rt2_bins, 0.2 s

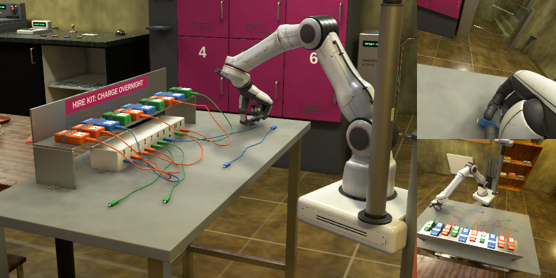R 714 -183 821, 18 -2 -98, -11 -99 0, 0, tips 15 52 153, 26 80 156, 9 64 89, -14 62 79, -32 59 72. Base. Camera -797 1453 1401, 70 -66 -28, -68 -73 0

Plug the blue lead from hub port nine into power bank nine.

0 128 128 128 128 128 128 245 128 124 128 127 132 128 128 127 130 128 127 129 127 127 129 128 128 128
